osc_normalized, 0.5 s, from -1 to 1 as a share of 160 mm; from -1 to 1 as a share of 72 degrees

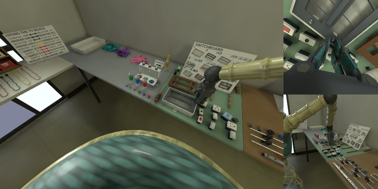R 618 -241 58, 2 -13 -99, 99 16 -1, 15. Base. Camera 123 23 601, 60 20 -77, 31 -95 0

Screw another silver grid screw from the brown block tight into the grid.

[0.085, 0.070, 0.004, 0.002, 0.002, 0.767, 0.74, 0.000, 0.000, 0.000]
